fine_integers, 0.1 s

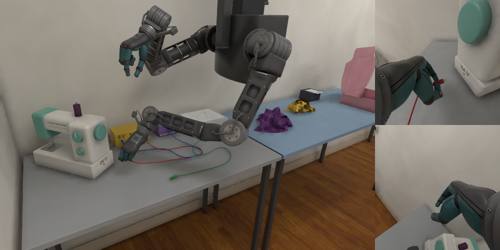R 523 147 1260, 22 13 -97, 84 49 25, 10, tips 15 29 124, 15 65 126, 7 43 74, -10 40 66. L 567 41 868, 27 -25 -93, -67 -74 0, 0, tips 17 -35 106, 19 -56 108, 7 -45 63, -11 -43 56. Base. Camera 663 1002 1443, -34 -85 -40, -93 37 1
52318,14697,126027,14925,26016,3325,1031,1533,2863,12413,1514,6472,12552,656,4315,7391,-1004,4048,6572,56664,4066,86824,27570,-10663,5302,0,1720,-3520,10601,1874,-5558,10820,677,-4464,6283,-1074,-4295,5558,0,0,0

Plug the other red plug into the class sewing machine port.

52122,14657,125933,14931,26032,3324,1039,1544,2844,12417,1498,6451,12545,649,4325,7384,-1006,4056,6509,56390,3998,86713,27578,-10660,5272,0,1925,-4885,9879,2161,-4144,9900,678,-4466,6275,-1077,-4298,5551,1887,333,138
